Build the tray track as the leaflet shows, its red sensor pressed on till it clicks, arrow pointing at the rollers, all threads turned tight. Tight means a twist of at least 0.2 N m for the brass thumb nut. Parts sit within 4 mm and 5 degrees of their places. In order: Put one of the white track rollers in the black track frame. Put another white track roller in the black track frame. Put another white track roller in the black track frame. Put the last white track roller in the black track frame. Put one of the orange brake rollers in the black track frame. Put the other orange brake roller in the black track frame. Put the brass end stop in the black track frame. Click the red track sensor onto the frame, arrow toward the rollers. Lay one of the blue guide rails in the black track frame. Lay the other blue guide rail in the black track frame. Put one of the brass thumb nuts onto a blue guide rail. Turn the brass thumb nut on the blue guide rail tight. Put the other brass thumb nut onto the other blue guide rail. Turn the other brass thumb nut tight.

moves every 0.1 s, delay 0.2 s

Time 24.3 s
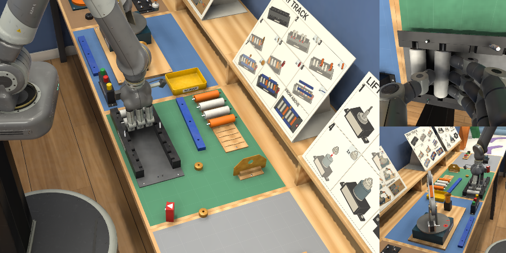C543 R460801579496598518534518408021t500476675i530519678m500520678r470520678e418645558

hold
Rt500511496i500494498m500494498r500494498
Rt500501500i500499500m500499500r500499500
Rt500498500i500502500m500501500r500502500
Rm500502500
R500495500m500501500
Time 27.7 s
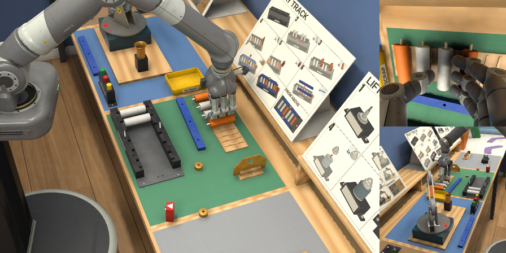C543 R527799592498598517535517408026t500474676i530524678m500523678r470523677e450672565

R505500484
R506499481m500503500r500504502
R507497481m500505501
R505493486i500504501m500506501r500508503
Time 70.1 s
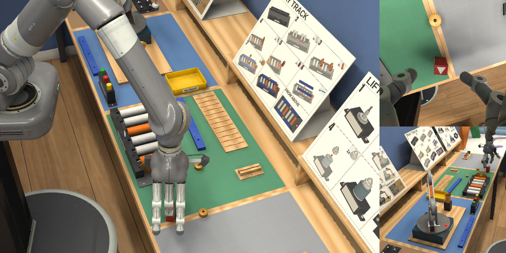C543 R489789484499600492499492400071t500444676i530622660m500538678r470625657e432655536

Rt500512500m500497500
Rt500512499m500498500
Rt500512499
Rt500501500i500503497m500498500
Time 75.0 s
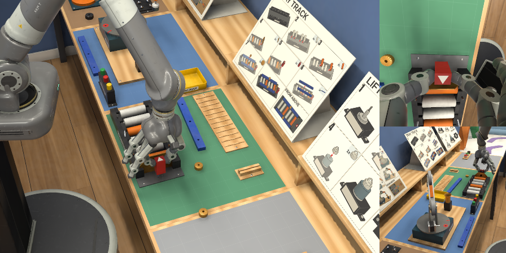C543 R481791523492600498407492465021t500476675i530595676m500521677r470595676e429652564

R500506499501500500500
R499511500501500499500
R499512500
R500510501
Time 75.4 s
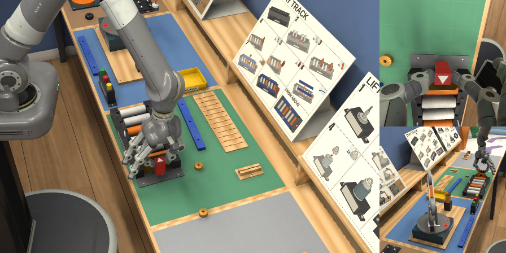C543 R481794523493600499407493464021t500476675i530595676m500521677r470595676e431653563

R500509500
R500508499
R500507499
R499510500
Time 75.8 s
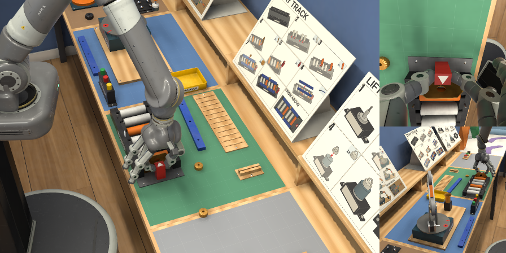C543 R481797523493600499407493464021t500476675i530595676m500521677r470595676e433654563

hold
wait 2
R499505500
R499502499
R499499499
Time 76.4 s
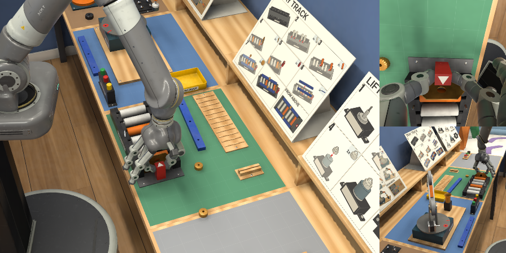C543 R481797523494600499407494464021t500477675i530595676m500521677r470595676e433654563

R500496499
R500496499
hold
hold
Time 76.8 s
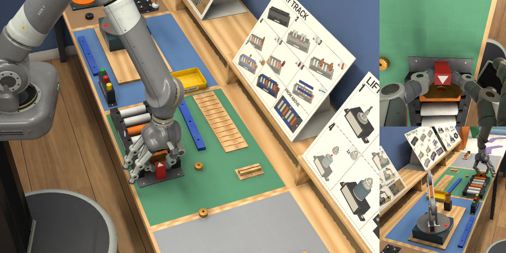C543 R481797523493600499407493464022t500476675i530595676m500520677r470595676e433654563

Rt500512496m500483494
Rt500501500m500499500
Rt500499500m500501500
Rt500497500m500502500
Rt500497499m500503499
Rt500496499i500509496m500505499r500508496
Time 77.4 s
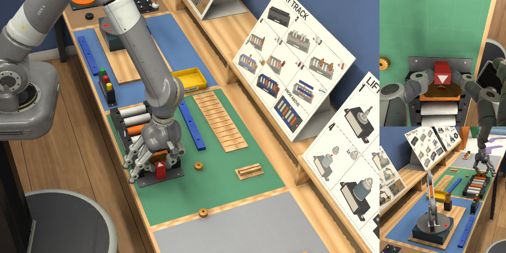C543 R481796523493600499407493464026t500473676i530595676m500523678r470595676e432654563

Rt500496500i500519490m500505500r500517491
Rt500498500i500520489r500521488
R499496501i500517488r500519487
R500489501i500512491
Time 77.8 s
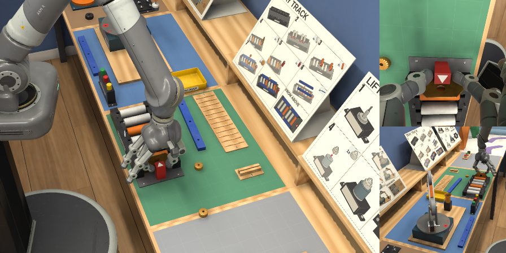C543 R481796523493600499407493464035t500470675i530610668m500528678r470609669e432654563

R500485500i500509492
R500484500i500506495
R500487500i500502498
hold
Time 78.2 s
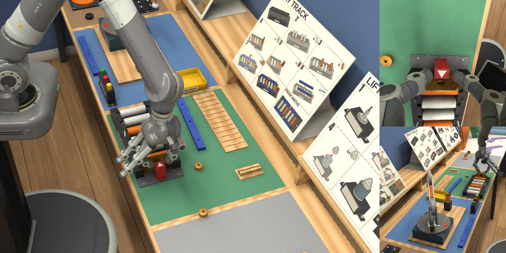C543 R481790523493600499407493464035t500470675i530621660m500528678r470616664e428651563

R500499500i500505496
hold
hold
Rt500496502i500499500m500504501r500503497
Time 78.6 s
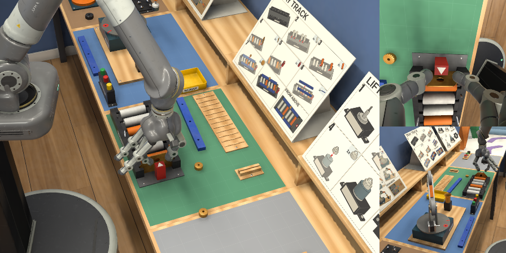C543 R481789523493600499407493464035t500470675i530624658m500528678r470616664e427650563

Rt500482506i500491508m500518505r500499501
Rt500459506i500479515m500537505r500487508
Rt500445500i500473517m500552500r500479511
Rt500453495i500473515m500542496r500480510
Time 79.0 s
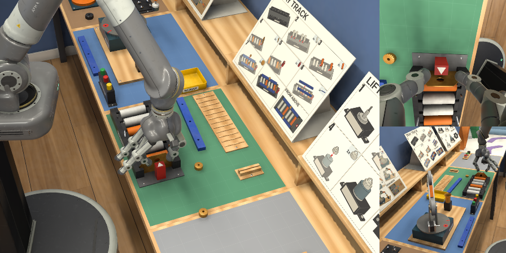C543 R481789523493600499407493464053t500462679i530621660m500538681r470614666e427650563

Rt500470494r500486506
Ri500493502m500514496
Rt500493497
Rm500505499
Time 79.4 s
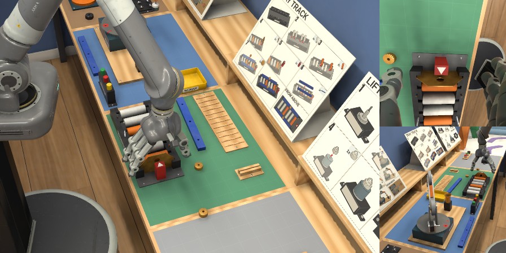C543 R481789523493600499407493464152t500410677i530591678m500586679r470592677e427650563

R502494506500500498500t500506499i500492500m500491500r500491500
R505485515499500495500t500511499i500488500m500488500r500487500
R506481523499500490500t500512500i500488500m500488500r500488500
R508484528498501485500t500510500i500489500m500490500r500489500
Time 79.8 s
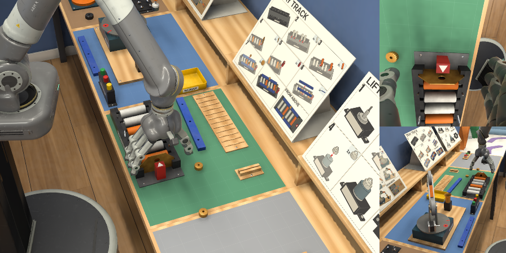C543 R482786526497600498407496464145t500414676i530583678m500582679r470583678e423648564

R508489529499501483500t500507500i500489500m500489500r500488500
R508492529500501482500t500507500i500489500m500489500r500489500
R509495532501501482500t500506500i500489500m500489500r500489500
R512497538502500484500t500507500i500489500m500489500r500489500
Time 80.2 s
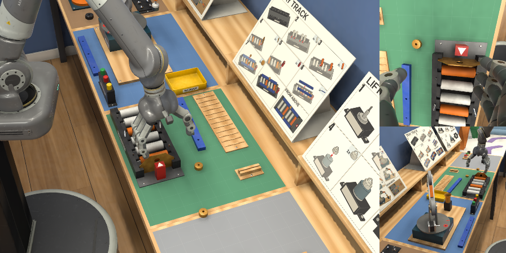C543 R486780538521598497408519466121t500424676i530569678m500569678r470569678e408641564

R515499543504501489500t500507500i500488500m500489500r500488500
R518501547505501495500t500508500i500488500m500489500r500488500
R519504547504501503500t500509499i500488500m500489500r500488500
R518507544503501511500t500510500i500488500m500488500r500488500e524514530
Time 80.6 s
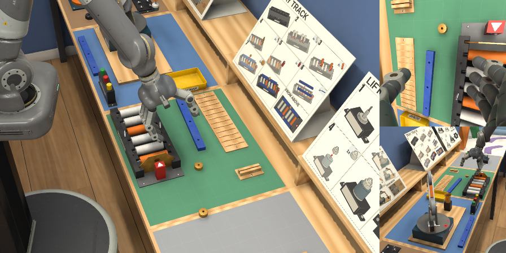C543 R493780557537593501412535469102t500432676i530556678m500556678r470555678e405640566

R516510537501501516500t500510500i500488500m500488500r500488500
R515512530500500518500t500511500i500488500m500488500r500488500
R514516527499500518500t500511500i500488500m500488500r500488500
R513522526498501518500t500510500i500488500m500488500r500488500
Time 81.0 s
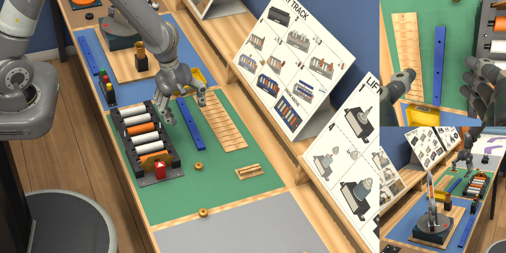C543 R499783572520598502406520471081t500441676i530544678m500544678r470543678e413645577

R510527521497501514500t500511500i500495500m500494500r500495500
R506529513498500508500t500512500i500494500m500494500r500495500
R502522505500500503500t500512500
R500510501t500512500
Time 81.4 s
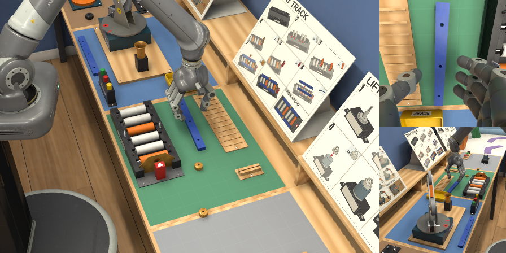C543 R504795583495600498404495471056t500454676i530533678m500533678r470532678e432662592

R500502500t500502499m500498499r500498499
Rt500509498i500495499m500494499r500495499
Rt500503500i500499500m500499500r500499500
R500504499t500510498i500496499m500496499r500496499
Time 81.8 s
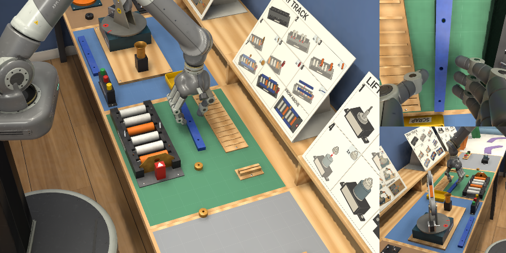C543 R504798583495600499404495472043t500463676i530529678m500529678r470529678e433664592

R500513498t500502500i500502500m500502500r500502500
R500519499t500502500
R500519500r500503501
R500513499
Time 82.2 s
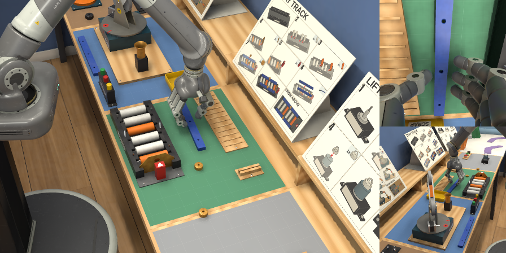C543 R504801583495600499404495471035t500469675i530527678m500527677r470527677e435665592

hold
Rt500499501
hold
hold
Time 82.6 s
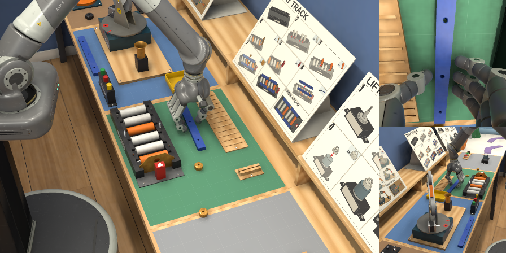C543 R504805583496600499404496471036t500469675i530529678m500529678r470530678e437668593

Rt500503501i500496500m500496500r500495500
hold
Rt500503501i500496501r500495500
Rt500504500i500496500m500496500r500495500
R498504499t500505500i500495500m500496501r500495500
